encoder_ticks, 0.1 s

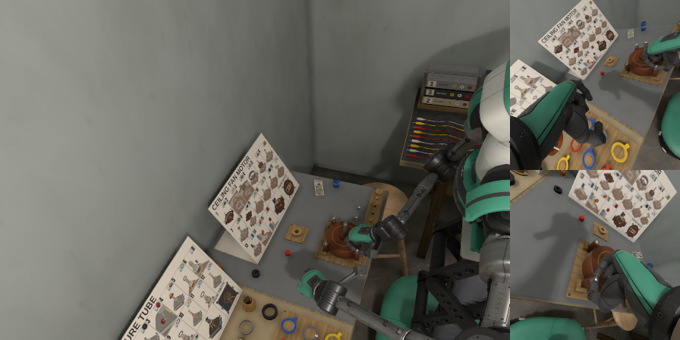R joints 24 7 -72 95 -13 -93 85, 347 71 59, -1 1 -100, 97 -26 -1, 1, tips 18 36 106, 18 59 108, 6 44 63, -10 41 57, -22 41 51. L joints 73 88 -95 110 107 -36 -25, 400 320 188, -11 -14 -98, -82 58 1, 31, tips 16 -15 107, 16 -78 108, 6 -44 75, -10 -40 66, -22 -39 59. Torso joints 359. Base. Camera 238 836 1235, 37 -62 -70, -91 -39 -13
2316,2128,1228,3133,1895,991,3020,1,18,36,106,18,59,108,6,44,63,-10,41,57,-22,41,51,2880,3049,967,3295,3269,1637,1759,31,16,-15,107,16,-78,108,6,-44,75,-10,-40,66,-22,-39,59,359,0,0,2048

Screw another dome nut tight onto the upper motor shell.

2346,2205,1206,3192,1965,1108,2881,2,18,34,106,18,60,108,6,44,65,-10,41,58,-22,41,52,2881,3048,967,3296,3266,1637,1763,31,16,-15,108,16,-78,108,6,-44,75,-10,-40,66,-21,-39,59,359,0,0,2048
